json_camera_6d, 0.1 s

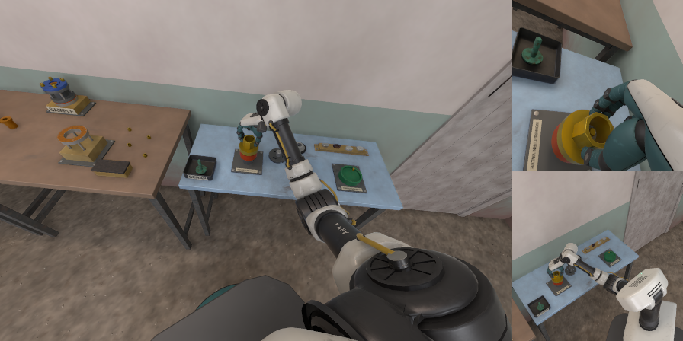R -25 -112 745, -8 61 79, -85 -45 26, 38, tips 14 21 124, 24 73 125, 6 73 125, -10 40 60, -21 40 54. Base. Head -30 45. Camera 655, 8 -60 -80
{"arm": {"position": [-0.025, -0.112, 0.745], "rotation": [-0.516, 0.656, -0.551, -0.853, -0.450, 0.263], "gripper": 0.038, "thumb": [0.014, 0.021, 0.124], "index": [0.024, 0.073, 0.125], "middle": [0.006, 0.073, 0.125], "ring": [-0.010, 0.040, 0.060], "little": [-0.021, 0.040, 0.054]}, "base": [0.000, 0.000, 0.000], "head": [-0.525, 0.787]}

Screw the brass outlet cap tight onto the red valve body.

{"arm": {"position": [-0.026, -0.112, 0.745], "rotation": [-0.836, 0.396, -0.379, -0.543, -0.695, 0.471], "gripper": 0.023, "thumb": [0.017, 0.040, 0.120], "index": [0.023, 0.062, 0.123], "middle": [0.006, 0.062, 0.122], "ring": [-0.010, 0.040, 0.058], "little": [-0.021, 0.041, 0.052]}, "base": [0.000, 0.000, 0.000], "head": [-0.525, 0.787]}
